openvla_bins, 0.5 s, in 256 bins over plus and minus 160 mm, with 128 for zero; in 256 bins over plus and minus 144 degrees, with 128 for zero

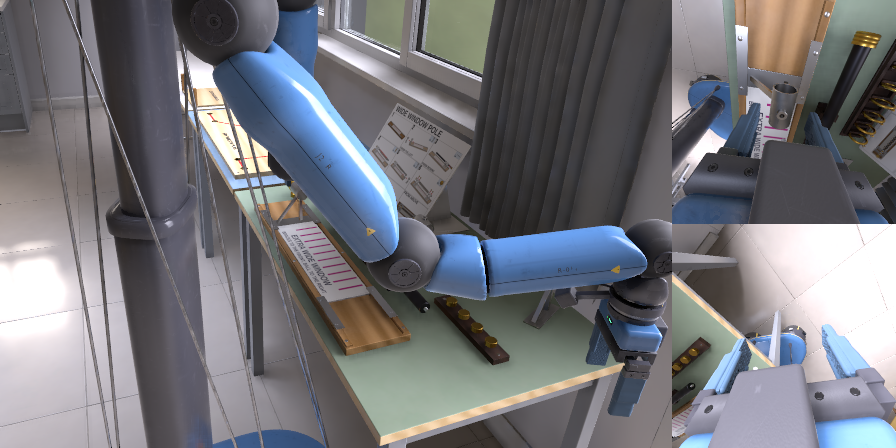R 397 229 841, -4 88 46, -9 46 -88, 94. L -99 -123 1590, 0 91 42, 93 -15 34, 60. Base. Camera 781, 4 -88 -46

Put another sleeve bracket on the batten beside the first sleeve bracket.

128 128 128 128 128 128 255 196 118 82 133 145 134 189 128 128 128
